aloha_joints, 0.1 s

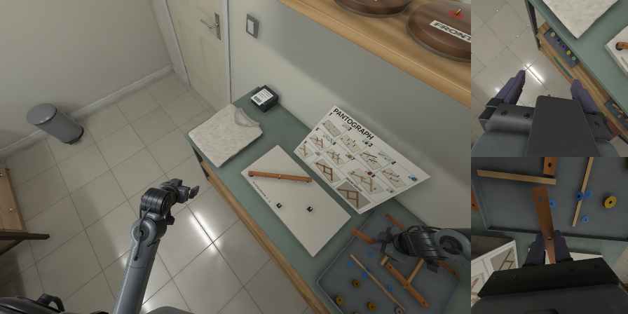R joints 62 81 -98 98 -55 -9 35, 335 -513 103, 0 0 -100, -93 36 0, 21. L joints -27 -1 3 133 -3 -78 0, 368 260 163, 47 2 -88, 1 -100 -2, 94. Torso joints 573. Base. Camera 220 14 864, 42 10 -90, 23 -97 0
[-0.467, -0.023, 0.054, 2.315, -0.057, -1.358, 0.002, 1.00, 1.082, 1.417, -1.705, 1.711, -0.967, -0.153, 0.619, 0.23, 0.573, 0.000, 0.000, 0.000]

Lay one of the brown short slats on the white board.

[-0.466, -0.025, 0.056, 2.317, -0.058, -1.359, 0.001, 1.00, 1.112, 1.336, -1.714, 1.776, -1.008, -0.212, 0.673, 0.00, 0.572, 0.000, 0.000, 0.000]
